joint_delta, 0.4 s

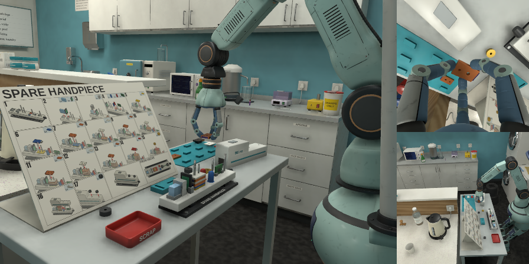R joints 6 16 110 1 46 -101, 434 -45 103, 1 -1 -100, -9 100 -1, 31, tips 0 -23 146, 21 11 146, -21 12 146. Torso joints 278. Base. Camera -75 800 327, 53 -82 -22, -83 -55 4

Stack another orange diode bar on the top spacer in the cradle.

R378435574477494655485t500504499i492496497m508498497
